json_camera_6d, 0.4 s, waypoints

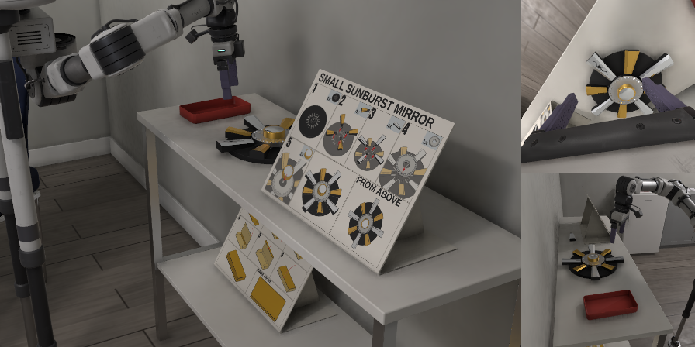R -74 -214 1843, 12 92 37, 10 -38 92, 110. Base. Camera 698, 0 -92 -39
{"arm": {"position": [-0.074, -0.214, 1.843], "rotation": [-0.988, 0.069, 0.137, 0.100, -0.384, 0.918], "gripper": 0.110}, "base": [0.000, 0.000, 0.000]}

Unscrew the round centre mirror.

{"arm": {"position": [-0.039, -0.206, 1.856], "rotation": [-0.753, -0.173, 0.635, 0.652, -0.331, 0.682], "gripper": 0.110}, "base": [0.000, 0.000, 0.000]}
